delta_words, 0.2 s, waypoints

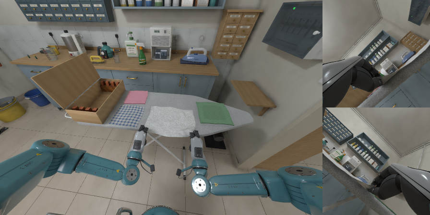R 164 500 315, 10 49 86, 6 -87 49, 0, tips 16 42 123, 22 53 125, 4 52 124. L -86 501 347, 10 50 86, -6 87 -49, 0, tips 16 -42 123, 22 -54 125, 4 -51 123. Base. Head 6 43. Camera 1396, 0 68 73, 100 0 0

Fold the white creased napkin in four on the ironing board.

R right 1 up 14 away 3 tipnear 4t502514494i498490496m500496498 L up 14 away 3 tipnear 4 tipleft 1t501483493i498513495m500502499 B500500500
